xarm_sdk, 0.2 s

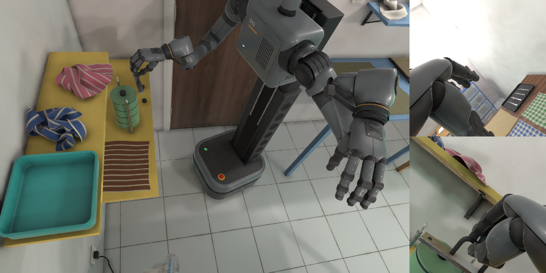R 566 -174 285, 63 -4 -78, 78 -3 63, 2, tips 17 37 123, 24 55 125, 6 55 124, -13 55 121. L 357 579 579, 36 35 -86, -61 -61 -50, 96, tips 17 13 122, 29 -106 123, 6 -107 125, -18 -107 121. Base. Camera 768 619 1026, -36 -45 -82, -88 45 14
right.set_servo_cartesian([565.7, -173.6, 285.1, 141.1, 0.8, 87.2])
right.set_gripper_position(14)
right.move_thumb(16.6, 37.2, 122.9)
right.move_index(24.2, 55.1, 124.8)
right.move_middle(5.6, 55.4, 123.7)
right.move_ring(-13.3, 54.6, 120.5)
left.set_servo_cartesian([357.1, 578.7, 579.2, -149.9, -0.2, -45.2])
left.set_gripper_position(850)
left.move_thumb(16.9, 12.7, 121.9)
left.move_index(29.1, -106.0, 123.5)
left.move_middle(5.6, -107.0, 124.6)
left.move_ring(-18.0, -107.0, 121.0)
base.move(0.0, 0.0, 0.0)

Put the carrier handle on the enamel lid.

right.set_servo_cartesian([581.7, -165.3, 285.0, 141.1, 0.9, 89.7])
right.set_gripper_position(0)
right.move_thumb(20.4, 64.3, 110.8)
right.move_index(23.2, 37.2, 116.9)
right.move_middle(5.6, 49.4, 120.4)
right.move_ring(-13.2, 51.2, 119.2)
left.set_servo_cartesian([357.2, 578.7, 579.2, -149.9, -0.2, -45.2])
base.move(0.2, 0.0, 0.0)
